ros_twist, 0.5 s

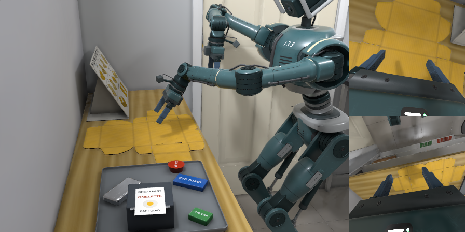R 379 -92 1018, 9 0 -100, 0 100 0, 78. L 629 21 889, 56 -2 -83, -2 -100 0, 110. Base. Camera 757 1356 1425, -13 -92 -38, -99 15 -1

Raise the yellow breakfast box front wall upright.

right_twist: {linear: {x: -0.086, y: -0.021, z: -0.237}, angular: {x: 0.00, y: -0.23, z: -0.02}}
right_gripper: {position: 0.015}
left_twist: {linear: {x: 0.000, y: 0.000, z: 0.000}, angular: {x: 0.00, y: 0.00, z: 0.00}}
left_gripper: {position: 0.110}
cmd_vel: {linear: {x: 0.000, y: 0.000}, angular: {z: 0.000}}
